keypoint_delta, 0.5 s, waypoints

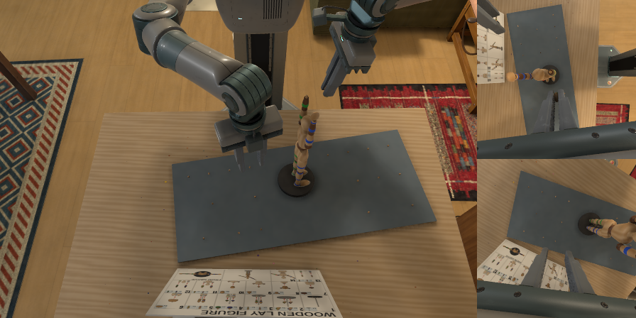R -12 738 394, 1 100 -1, 95 0 31, 36. L 176 673 553, -17 99 -2, -14 0 99, 8. Base. Camera 1089, -5 88 48, 100 6 0

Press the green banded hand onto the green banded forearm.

R490514488495500514500501494 L448473487501501491499501507 B500500500
